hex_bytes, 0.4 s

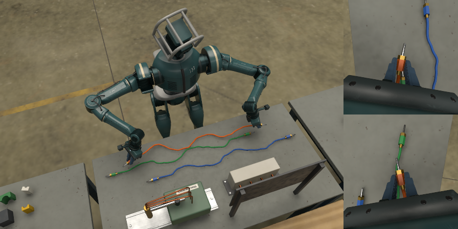R -315 1443 678, -33 90 -28, -63 1 78, 19. L 460 1440 901, 42 91 1, 1 0 -100, 19. Base. Camera 2363, -4 82 57, 100 5 0

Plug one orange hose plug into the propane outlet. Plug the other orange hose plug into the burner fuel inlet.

71858E75C9727FE4E5FFF7339FC75967E7FAB2BFFF800800800
